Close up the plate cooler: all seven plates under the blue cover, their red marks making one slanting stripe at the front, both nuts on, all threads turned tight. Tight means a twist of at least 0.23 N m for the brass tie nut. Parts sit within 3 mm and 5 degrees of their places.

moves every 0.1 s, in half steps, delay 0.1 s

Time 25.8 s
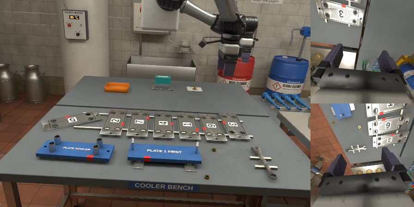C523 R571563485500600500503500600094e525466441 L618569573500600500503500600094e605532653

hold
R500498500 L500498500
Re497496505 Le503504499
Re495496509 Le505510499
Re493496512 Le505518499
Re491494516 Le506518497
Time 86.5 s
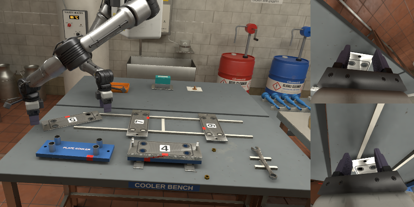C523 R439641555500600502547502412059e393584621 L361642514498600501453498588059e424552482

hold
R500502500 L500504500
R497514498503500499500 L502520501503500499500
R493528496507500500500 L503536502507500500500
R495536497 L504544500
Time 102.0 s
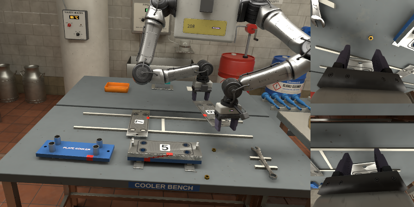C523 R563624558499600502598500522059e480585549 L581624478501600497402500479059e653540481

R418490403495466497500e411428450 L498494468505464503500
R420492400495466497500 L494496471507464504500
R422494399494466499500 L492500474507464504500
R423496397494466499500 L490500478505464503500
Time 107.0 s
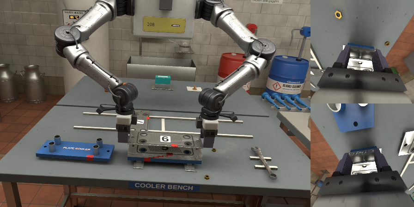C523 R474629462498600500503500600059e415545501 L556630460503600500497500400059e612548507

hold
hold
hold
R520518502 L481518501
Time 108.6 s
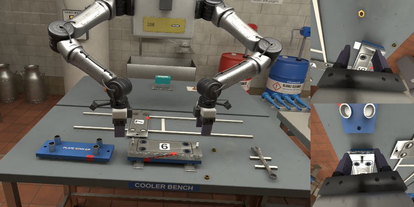C523 R469623464500600500481500598059e407539502 L553623479500600500519500402059e622548513

R490500506500466500500 L462500608500464500500
R493500508500464500500 L460502609500466500500
R499500509500464500500 L457500605502466501500
R501500510500466500500 L454500603502466501500e479544520
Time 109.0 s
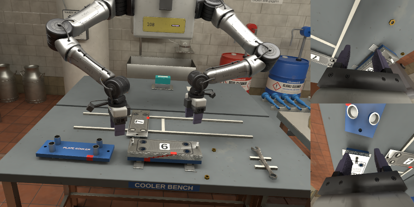C523 R467622465500600500457500590059e406538503 L545623501500600499542499409059e622556519

R503500511500466500500 L452500602501464498500e471548518
R506500513500466500500 L449502600501464498500e463554520
R510500515500466500500 L445502598502464501500
R512500519500466500500 L441500597502466501500
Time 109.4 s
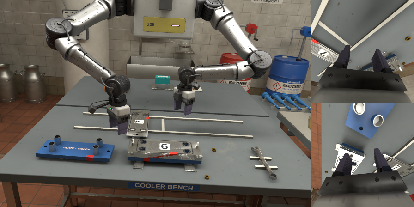C523 R468622467500600500437500577059e406537502 L535623522500600500564500423059e615567524

R514500520500464500500e507492492 L439500596500466500500
R515500522500464500500 L436500594500464500500
R518500524500464500500 L435500592500464500500
R522502529500466500500 L433500591500464500500
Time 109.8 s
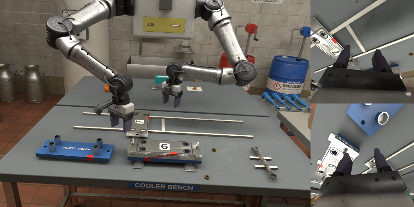C523 R471622472500600499419500559059e407535501 L522623541500600500581500441059e601581532

R523504532500464500500 L430504589500464500500e419556555
R526506534500464500500 L427506585500464500500e416552560
R527510537500464500500 L425510581500464500500e415548566
R529516542500464500500 L423516580502462501500e418542573
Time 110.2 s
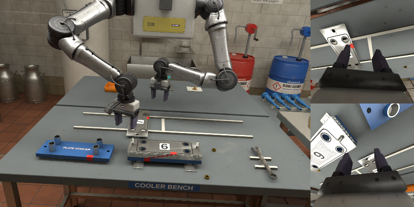C523 R476623478500600499407500536059e409536500 L508623559500600499593500464059e584592544

R531524546502462501500 L422522577502462501500
R530538548502464501500 L425538569500466500500
R529552545500468500500 L432552560500470500500
R517562531500480500500 L454562538500478500500
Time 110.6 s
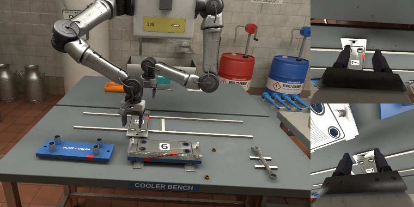C523 R482629488500600500401500511059e415541499 L492630574500600500599500489059e569598560

R508560514500490500500 L478560517e488504521
R503542502 L495542501499498502500
R503520499 L498520499
R500506500
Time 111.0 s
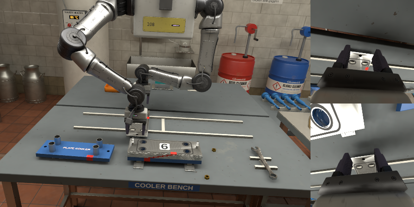C523 R484640491499600500400499504059e418546500 L487640578500600500600500496059e567599563

L500502500
hold
hold
R501518503 L502518497
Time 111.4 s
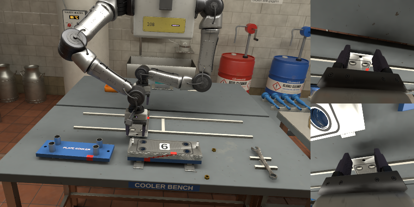C523 R484640491500600500400500504059e418547500 L487640578500600500600500496059e567599563

R503536506 L503538495500498500500
R505544507 L503546495
R504538505 L502538497
R500524507 L500522488
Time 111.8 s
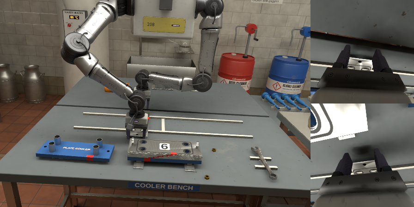C523 R485648492500600500400500504059e421551501 L487648577500600500600500497059e568599564

R500508516501498498500 L499508481
R501500522 L499502478e499496481
R501496519 L500496479
R501480522500500500500 L500480479
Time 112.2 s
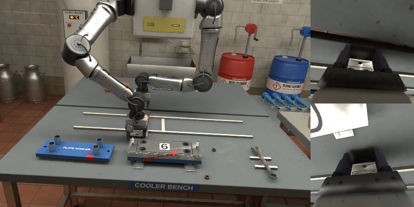C523 R484648493500600499400500503059e420552502 L487649575500600501600500497059e568598562

R501458522 L499456478
R500428521e479456485 L499424478
R498408515507502500500 L503402471496502500500
R492412498507514500500 L526408452496512500500e516490454
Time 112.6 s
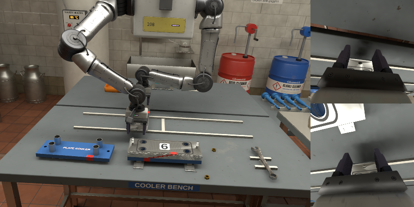C523 R484635493500600497400500504059e416544499 L488635575500600502600500496059e568598561

R482432483505526499500 L551428433495526501500e541482429
R479456472506536497500 L571452414495534501500e566474416
R480474470506538497500 L574468404495536501500e576466414
R481486473506540497500 L573480399495538501500e582456416
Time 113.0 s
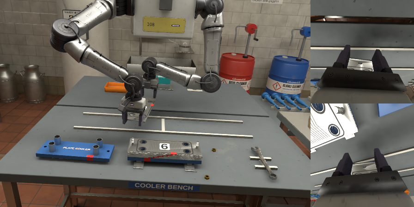C523 R479624484499600497403500526059e410537500 L501625563501600503596500474059e579594547

R483490474506540497500 L572486396494538503500e584450419
R485496478506540497500 L570490393494538503500e584444424
R491498481506538497500 L566492391494538503500e580438431
R493500484506538497500 L562494390494536503500e576434438
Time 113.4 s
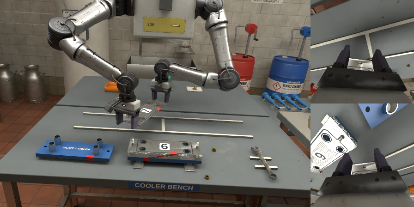C523 R474622475498600497415500552059e408536501 L516623545501600503585500448059e597583533

R496500486505538496500 L558494388494536503500
R500502488505538496500 L554496388495536504500
R502502489506538494500 L550494386495536504500
R508500491506536494500 L549494385495536504500
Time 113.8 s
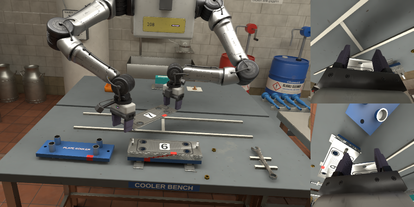C523 R470622470498600498432501573060e407537502 L530624526502600503568501427059e611570524

R510500492505536496500 L544494385494536506500
R513500494505536496500 L540494384494536506500
R517500494503536495500 L535494384495536504500e522444466
R519498495503536495500 L531492384495534504500e512448468
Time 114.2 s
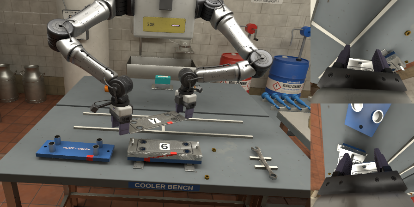C523 R469623466498600498453501588060e407539502 L542624505502600502547501412059e619558518

R525498494503536495500 L528492384495534504500e505456471
R528498496503536495500 L525494385495536504500e498462471
R531498495503536495500 L521496385497536505500
R534496494503536495500 L517494385496536507500
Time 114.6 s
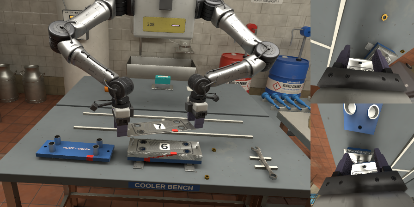C523 R470623464498600499478501598059e409540502 L550623482503600502522501403059e620550512

R536496493501534494500 L512494389496534507500
R535496495501530494500 L507494405497530505500
R533496496500524496500 L499496426497522505500
R527496497500514496500 L490496454497514505500
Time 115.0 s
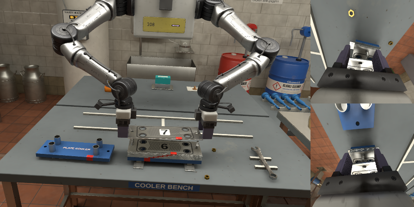C523 R474623462498600499500501600059e412542501 L556623463502600501501501400059e616546508

R523496500 L487498479
R521496500501502494500
hold
R518496501
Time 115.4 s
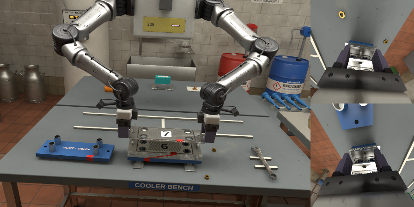C523 R474623462498600499503501600059e412542501 L557623460502600501498501400059e615546507

hold
R518498501 L479498500
R516512500 L479508500500500504500
R515524502 L479520500498500503500
R517526503501500494500e514514499 L478524501
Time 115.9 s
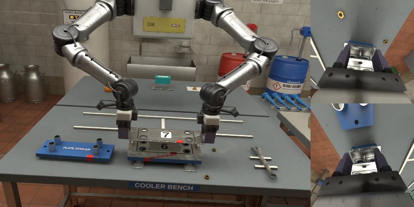C523 R474626462498600500503500600059e413544501 L556625459503600500497500400059e613547507

R517520503e513508498 L480522502
R519516499 L479516500500500504500
R519514499 L481514501
R518508501 L481508501
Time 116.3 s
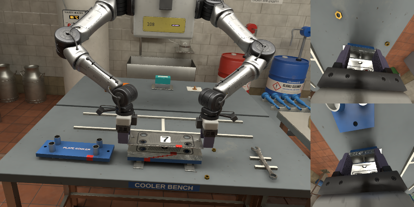C523 R474630462499600500503500600059e414546501 L556630459503600500497500400059e612549507

hold
L481498501
hold
R518500501 L480502502
R518516501 L480518502
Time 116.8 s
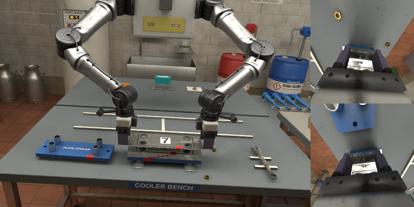C523 R474631462499600500503500600059e415546502 L556630459503600500497500400059e611549507

R516532500 L483534502
R511530502 L487530502
R503514502 L495514501
R495492501 L504494500
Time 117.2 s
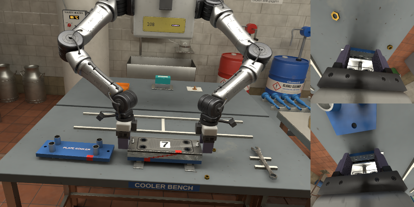C523 R474636462500600500503500600059e416549502 L556636460502600500497500400059e609552508

R487476499499500497505 L510476499501498503505e519482499
R487450490498498499500 L496450500499494502500e518470492
R493432480500492500516 L467432501499492502516
R500440465500486500500 L431444504500488500500
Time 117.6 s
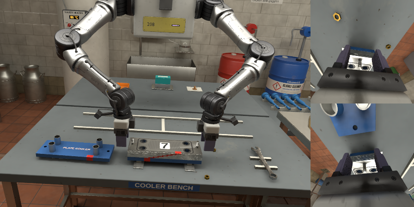C523 R472629461501600499502501600059e412544502 L556629460501600500499500400065e612547507

R502466457502482501525 L404468502502482501517
R505486456502480501500 L387490499502480501500
R505494459500480500514 L389496495500478500510
R506498466500482500500 L403500492500482500500
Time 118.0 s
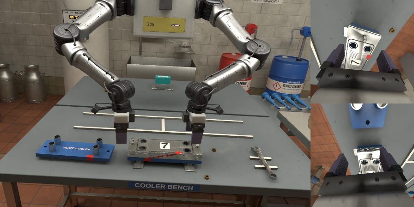C523 R473623453500600500489500599091e416541499 L536623460500600500511500401091e598550501

R502498476499484502500 L423500492499486502500
R503500488 L456500495499492502500e462500489
Re503494495 L485500498500496500500
hold
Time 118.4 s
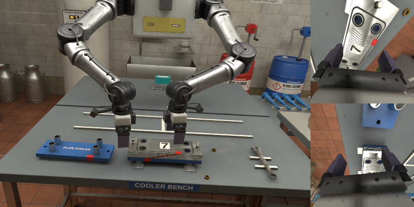C523 R473622448500600500480500598094e418541497 L523623458500600500520500402094e589551499

hold
B500499499
B500492491
B499477477
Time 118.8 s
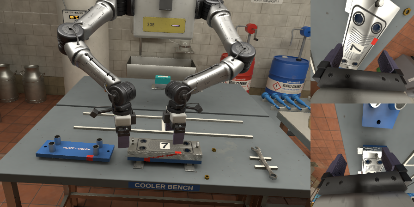C523 R473623449500600500480500598094e417541498 L523623458500600500520500402094e587551498

B498461460
R486498501 B498448448
B500442442
B503443443
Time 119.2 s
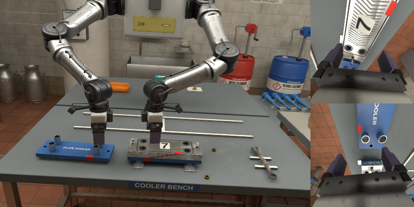C523 R440622455500600500492500600094e386540512 L490623459500600500508500400094e555551490

B505451450
B505463462
B503479478
hold
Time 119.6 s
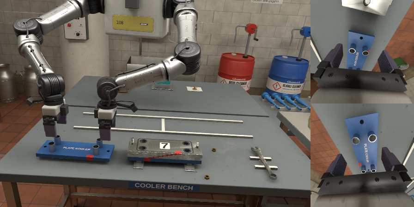C523 R403622464500600500505500600094e361541525 L453623461500600500495500400094e527551483

hold
hold
hold
R495500501500500500500
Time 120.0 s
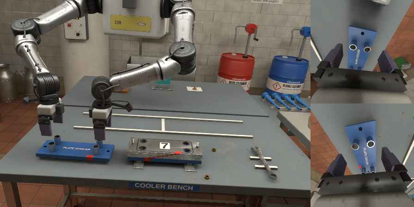C523 R404622464500600500506500600094e362541525 L454623461500600500495500400094e528551483

hold
hold
hold
hold
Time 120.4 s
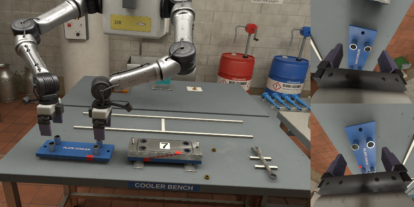C523 R403622464500600500506500600094e362541525 L453623461500600500495500400094e527551483

R492518502 L493518500
R485536505500502500500 L486536501500502500500
R487546506 L486546504
R494542503 L494542503
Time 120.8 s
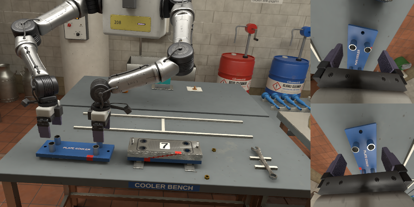C523 R401627465500600500507500600094e363544526 L451627461500600500494500400094e524554485

R499528497 L500528500
R501514498 L501514498
R500504500
hold
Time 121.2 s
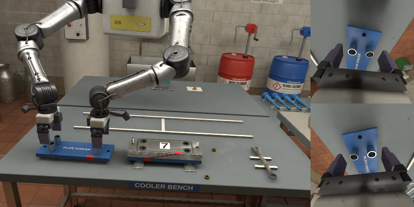C523 R401632465500600500507500600094e364546526 L451633461500600500494500400094e522556487

hold
L500500500
R500502500 L500504500
R500520500 L499520502
R499540502 L498538503
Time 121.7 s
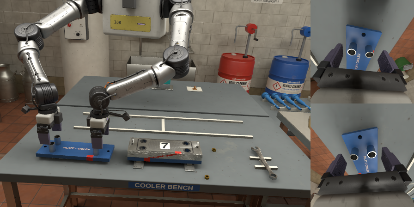C523 R401633465500600500507500600094e365547526 L451633461500600500494500400094e522556487

R501550503 L498548503
R501546503 L499546502
R500528500 L500528500
hold
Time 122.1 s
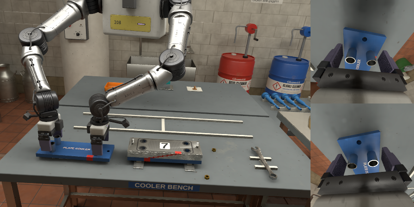C523 R401642465500600500507500600094e369552526 L451642461500600500494500400094e518560490

R499500497
R499500497500500500474 L501500498500500500474
L500500500
L500500500
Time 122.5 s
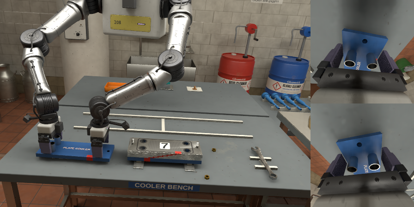C523 R401643465500600500507500600094e369552526 L451643461500600500494500400094e518560490

hold
hold
hold
hold
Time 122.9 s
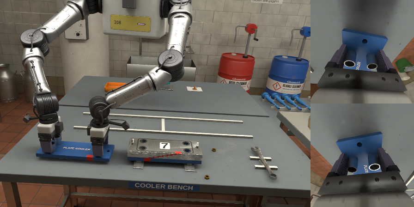C523 R401643465500600500507500600076e369552526 L451643461500600500494500400076e518560490

hold
R502494501 L500494500
R502468501500500500490 L503468499500500500490
R505438499e471460495 L505438499e531468474
R521412492 L521414492e552454466
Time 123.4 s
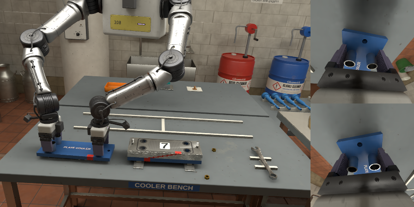C523 R401640466500600500507500600076e367549526 L451640463500600501493501400076e521558488

R541406489500498500500 L540406491499498502500
R569418494 L569418496
R585438494501498498500 L584436498500498500500
R594454494501498498500 L594454497500496500500
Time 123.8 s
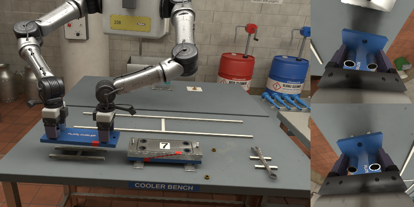C523 R411623465499600500506500600076e367542522 L461624462500600500494500400075e538550483

R597464492499498497500 L597464496
R599476493499496497500e558500464 L599474497
R602482492e564500466 L601482497498496499500
R602488492e570504467 L601488497
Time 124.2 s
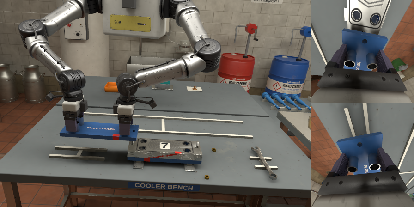C523 R431617464499600500504500600076e378541515 L481618462500600500496500400075e558545485

R601490494501498498500e573504471 L601492497500498500500
R591494495501498498500 L592494498500498500500
R577494494 L575494498
R544496496 L543496497498498499500
